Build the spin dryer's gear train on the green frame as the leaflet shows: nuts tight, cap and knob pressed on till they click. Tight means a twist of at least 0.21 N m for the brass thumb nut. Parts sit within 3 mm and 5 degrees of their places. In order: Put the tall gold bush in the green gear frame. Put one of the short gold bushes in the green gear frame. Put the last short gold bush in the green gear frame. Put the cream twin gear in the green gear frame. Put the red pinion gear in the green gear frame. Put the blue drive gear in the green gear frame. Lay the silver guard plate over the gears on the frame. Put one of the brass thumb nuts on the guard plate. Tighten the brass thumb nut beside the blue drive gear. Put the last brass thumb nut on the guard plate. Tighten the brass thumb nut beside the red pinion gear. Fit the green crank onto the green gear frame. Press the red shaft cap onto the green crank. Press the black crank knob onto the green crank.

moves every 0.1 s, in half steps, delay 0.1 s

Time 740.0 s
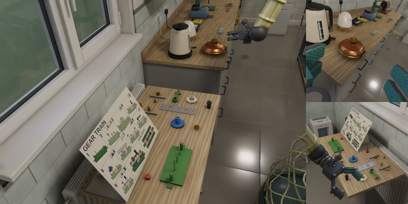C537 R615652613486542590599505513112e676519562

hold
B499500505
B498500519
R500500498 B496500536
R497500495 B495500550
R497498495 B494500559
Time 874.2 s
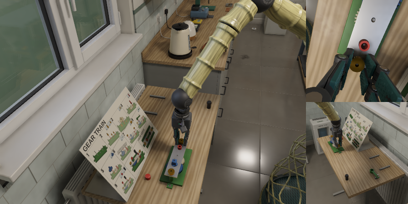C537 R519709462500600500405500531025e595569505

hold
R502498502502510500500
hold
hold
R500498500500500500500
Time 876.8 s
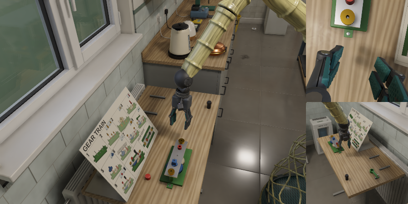C537 R520703490490598483412499547062e600560536

R502504604486504509500
R502506604483506508500
R504504602485506507500
R504504603486506509500e533528632
R502504604486506509500e541536639
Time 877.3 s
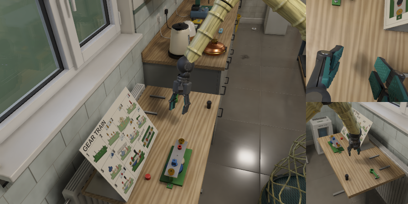C537 R520704519481593470414499552062e606564572

R503506606484506510500e546542635
R502506604484506510500e551546628
R504506602486506509500e556554625
R503504600485504507500
R502502596485504507500
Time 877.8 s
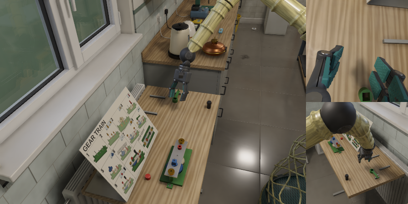C537 R520706548471586458417500556062e620578608

R501502578489504506500
R501502553493504506500
R501500524
hold
R500498498500500500500
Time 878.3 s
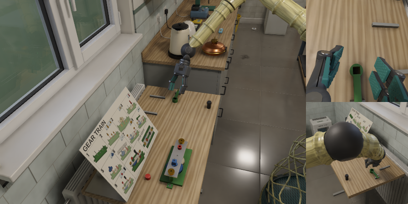C537 R520706561467582453419500558062e629585620

hold
R498502500500500500486
R489512496500496500500
R481524496500494500500
R485534497500496500500
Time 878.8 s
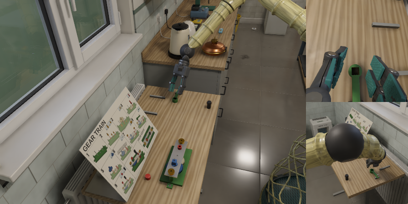C537 R518709561468582452417500556048e626589620

R496538499
R500536498e492532508
R500532498e493530508
R500528500e493520504
R500518500
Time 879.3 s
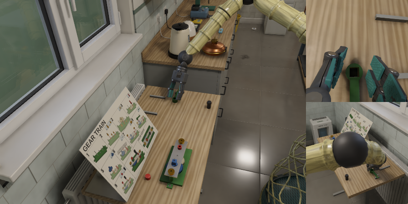C537 R517719561469582452417501555048e623596621

R502508498
hold
hold
R502498500500500500474
hold
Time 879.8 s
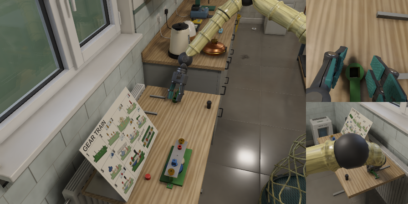C537 R517720561468582452417500555047e623597621

hold
R500500498
hold
hold
R500476500
R501452494
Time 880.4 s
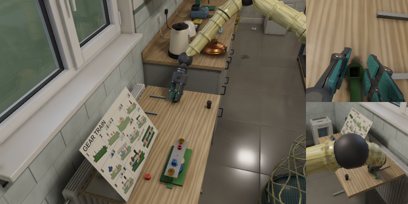C537 R517718561468582452417500556033e623596621

R499444466
R494450436
R491468412
R492482397e461470443
R491486393e458474440
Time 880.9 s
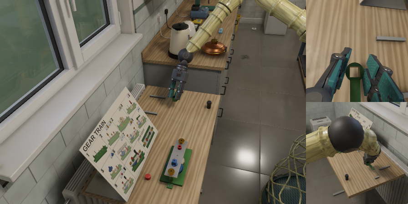C537 R516708543469582452417500555033e618584610

R493486395e457474436
R491484393e459474433
R491486393
R493488393
R493488395
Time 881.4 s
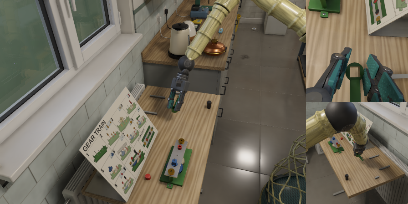C537 R514704513469582452417501555033e607577590

R491486395
R491486393
R493488393
R493488395e474486418
R491486393e476490417
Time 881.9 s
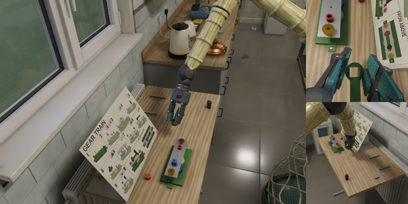C537 R512701483469582452417501555033e598571566

R491486395e479490414
R491486395e483490412
R491486395e486490409
R491486395e488494408
R493488395e491496410
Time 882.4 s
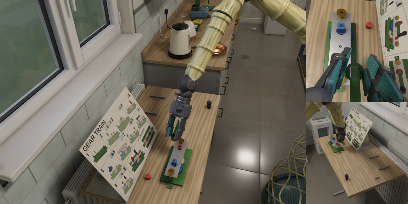C537 R510698454469582452417501555033e594569540

R492488399e493498411
R491488404e496500417
R495492423e498504435
R499500447e498508455
R498512474e493514477
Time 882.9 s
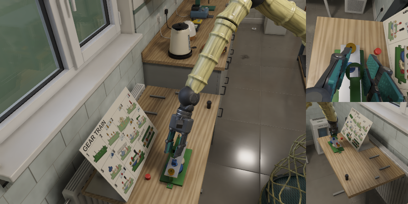C537 R508696431469582452417501555033e593570520

R498522492e490516494
R500516500
hold
hold
hold
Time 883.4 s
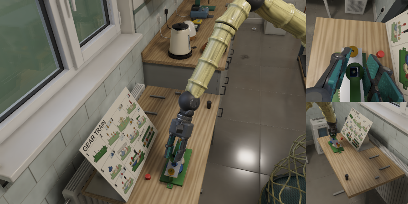C537 R508699430468582452417501555033e592572519

hold
R500504500
R500508500
R500510500
R500510500
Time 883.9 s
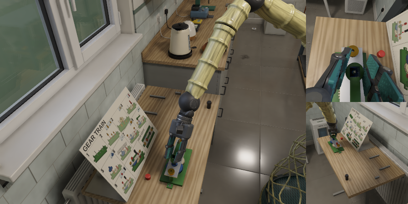C537 R508701430469582452417501555033e591573519

R502508500
R502508500
R500508500
R500510500
R500510500
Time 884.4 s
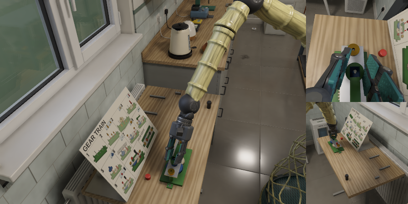C537 R508703430469582452417501555033e590575519

R500510500
R500510500
R502508500
R502504500
hold
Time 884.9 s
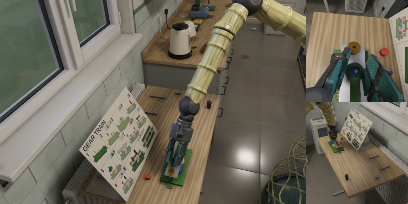C537 R508705430468582452417500555033e589576518

R500502500
hold
R500502500500502500510
R500502500500502500508
hold
hold
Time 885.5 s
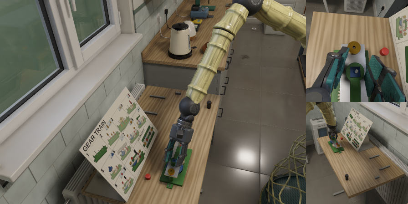C537 R508706430468582452417501556041e589576518

hold
hold
R500478498500502502500
R498456498500504502511
R491438498500506500500
R478434495498508500500
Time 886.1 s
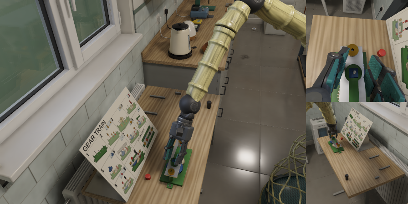C537 R508699430466581453418500558050e593570516

R446458489498508502500
R418486483498510502500e484532473
R407514479498510500500e468558468
R410532483498510502500e466568466
R431552486e465576473
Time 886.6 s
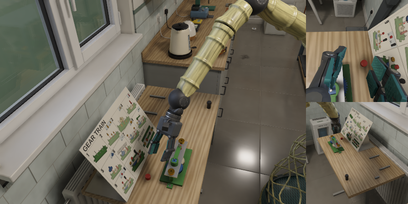C537 R489694426462580454424501565052e589579509

R453568492e468576483
R470564494e475562489
R483548498e484544493
R494526499e493522497
Re498506498
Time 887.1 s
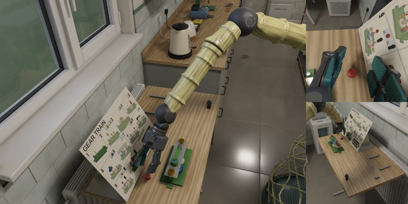C537 R479709424461580455425500566052e583594506

hold
hold
hold
hold
R502518500500500500486
R502536498
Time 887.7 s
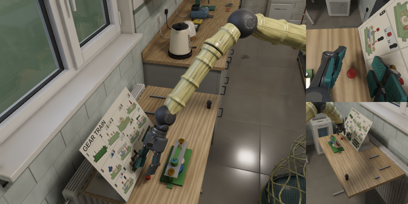C537 R479709424460580455425500566052e582595506

R502546498
R500540500
R500528502
R500520500
R500510500
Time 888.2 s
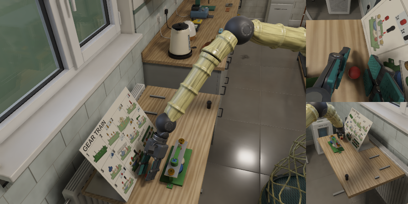C537 R479719424460580455425500566038e580601505

hold
hold
R502500500500500500475
hold
hold
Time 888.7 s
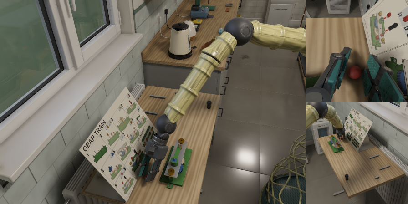C537 R479720424460580455425500566023e580602505

hold
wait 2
R500480500500502500500
R500458500500506500500
R504438501500510500500
R515434503500512500500
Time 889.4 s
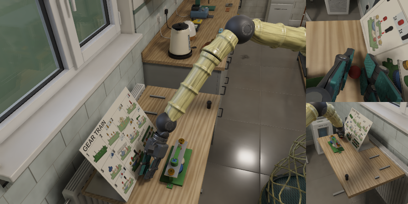C537 R479714424459580456427500568023e583594503

R536434506500512500500
R556440512500512500500
R569444516502514500500
R575448514502514498500
R577462514502512498500
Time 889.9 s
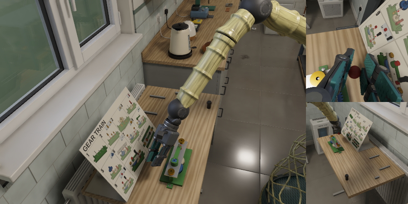C537 R493698427453579461436500577023e597570498

R571478515502508500500
R556500512500504500500
R538514506500502498500
R519514502
hold
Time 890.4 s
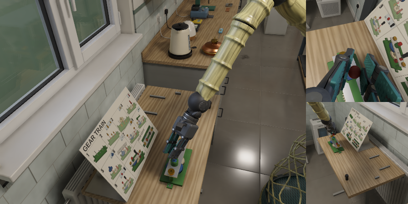C537 R508695430451579464441500581023e603561496

hold
hold
hold
hold
R502502500
R502506500
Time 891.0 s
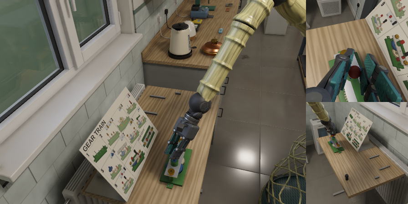C537 R508696430451580464441500581023e603561496

R500508500
R500508500
R500508500
R500508500
R500508500
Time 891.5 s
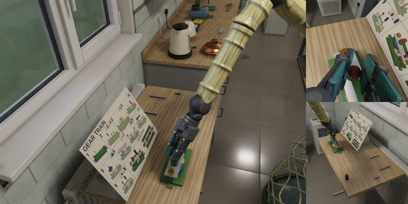C537 R508698430451580464441500581023e602562496

R500508500
R500506500
hold
hold
hold
R500504500
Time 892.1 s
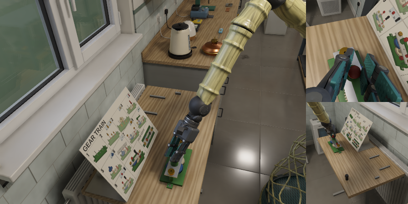C537 R508700430451580464441500581023e601564496

R500508498
R500510498
R500510498
R500514498
R498518498
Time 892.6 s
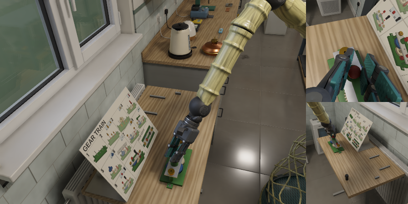C537 R508700430451580464441500581023e601564496

hold
hold
R498512498
R500506498
R500502500
R500496500
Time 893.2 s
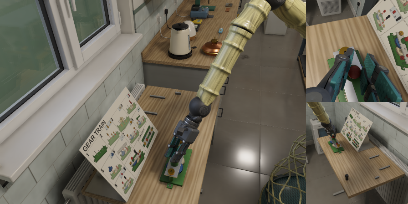C537 R508701430451580464441500581023e601564496

hold
hold
hold
R502498500500500500510
R502498500500500500508
hold
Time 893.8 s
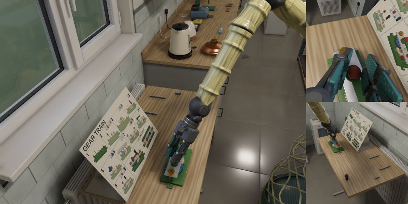C537 R508700430451580464441500581033e601564496

R500502500
hold
hold
hold
R503478503500502500500
R507458513500506500523
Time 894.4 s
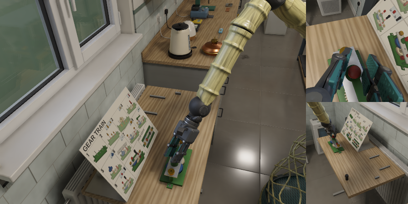C537 R508700430452580464441500581031e602563496

R524460542500510500500
R538478570502514498500
R544492587502514498500
R545498593502514498500
R547500594502516498500e518468555
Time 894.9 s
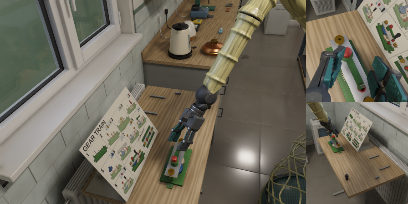C537 R516693447449580470450500587054e610551503

R547500592500516498500e516470556
R547500592502514498500e519472549
R546500590502514498500e520472547
R549502592502514498500
R546500590502514498500
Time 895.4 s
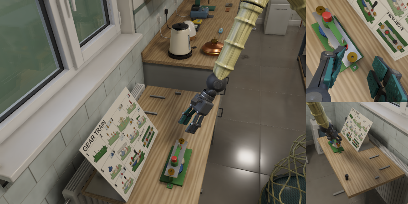C537 R529693473446581478463501593054e614543520

R547500592502516498500
R547500592502516498500
R549500592501514496500
R547500592502514498500e527482547
R546500590502516498500
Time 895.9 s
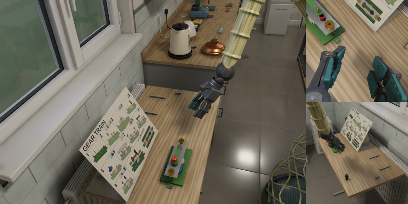C537 R542693499445582486476501597054e621538536

R548500590502516498500
R546500590502514498500
R547502594502516498500e530488551
R547504592502516498500e526490545
R545512586502514498500e522498553
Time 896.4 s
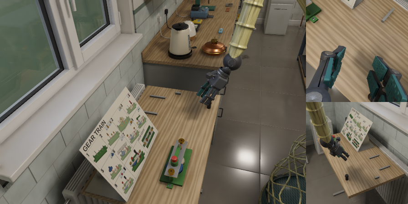C537 R555693525445583494490501600054e628535553

R539532577502510498500e502518563
R533552566502506498500
R522556546
R512544526502502500500
R506522509
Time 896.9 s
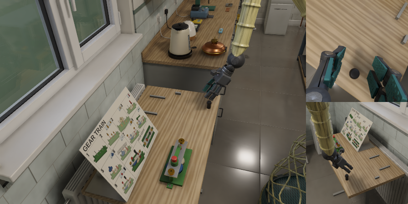C537 R564704542446584498497501600054e625544570

hold
hold
hold
R495518497500500500486
R493534495
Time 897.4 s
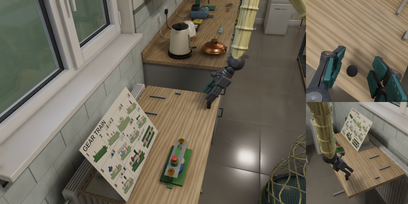C537 R564706543446584499497500600054e623546571

R495540497e467536509
R500538500e470534511
R502528500e476528511
R502520500e484520510
Re493512504
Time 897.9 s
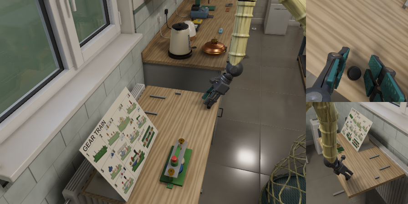C537 R563716542446584499497500600040e615554573

R500502500
hold
R500498498500500500475
hold
hold
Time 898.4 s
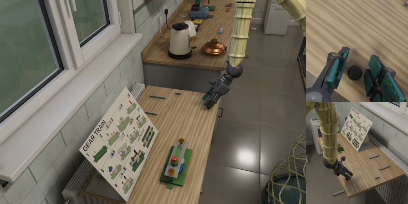C537 R563717542446584499497500600028e615554573

hold
R500500500
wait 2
R500476500500498500500
R499450496500496500500
R492436481498494500500
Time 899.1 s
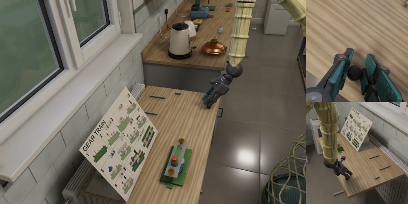C537 R563713543446584498496500600025e620549573

R481436461498492500500e535448453
R464452436500490500500
R453470414500490500500
R449478407500490502500
R449478407498488502500
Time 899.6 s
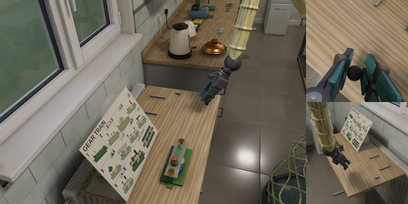C537 R555700526446584493488501599025e622540554

R449478409498488500500e486494427
R449478407498490500500e489494421
R448478405498490502500e490498428
R449478407498490502500e490502443
R449478409498490500500e490504445
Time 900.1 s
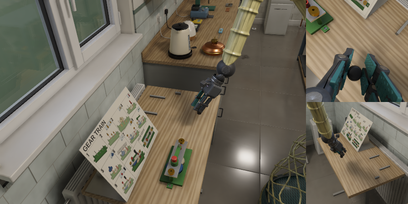C537 R541695500446583487478501598025e619540533

R449478409498488500500e492504436
R449478407498488502500e495506431
R449476407498490502500e495508429
R449478409498490502500e495510431
R449480409498490500500e496516433
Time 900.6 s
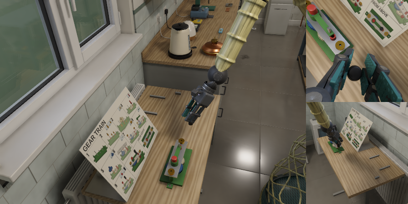C537 R527688474447583481468502595025e617541512

R452488410498490500500e492522434
R453496414498492502500
R463512432498496502500
R476522456
R490516482
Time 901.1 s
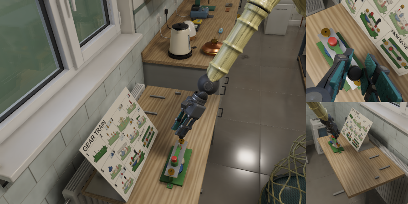C537 R515688452449583477462503593025e614549495

R498504498
hold
hold
hold
R500500500
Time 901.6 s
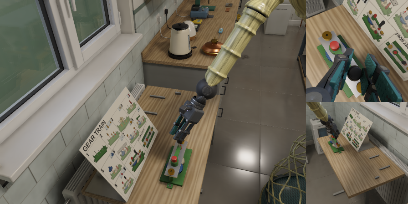C537 R514690450448582476462503593025e614549495

hold
R500500502
hold
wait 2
R500500498
R500506498
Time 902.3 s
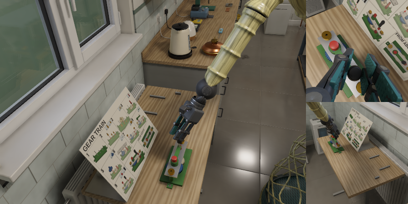C537 R514690451448582476462503593025e614550495

R500510498
R500510500
R500508500
R500508500
R500510498
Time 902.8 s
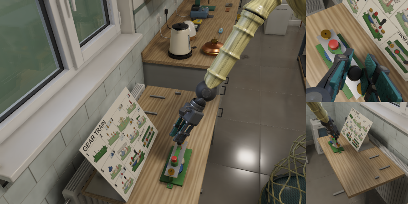C537 R514693450448582476462503593025e612551495

R500510498
R502510500
R502510500
R500510500
R500510500
